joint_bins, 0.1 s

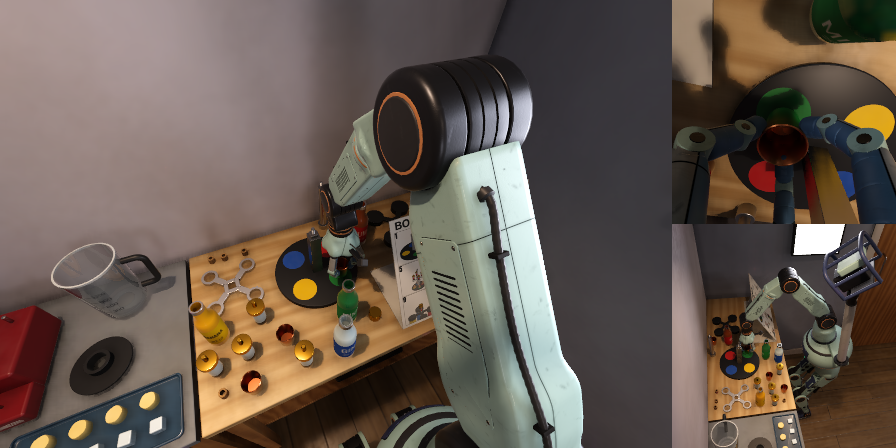R joints 0 28 112 -1 34 -71, 442 -2 74, -1 -1 -100, 32 95 -1, 35, tips 0 -26 146, 21 12 146, -24 14 146. Torso joints 282. Base. Camera 45 179 712, 63 -26 -73, -39 -92 0

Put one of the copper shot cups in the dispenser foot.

128 129 128 128 127 128 37 128 128 128 128 128 128 128 128 128 128 128 128 128
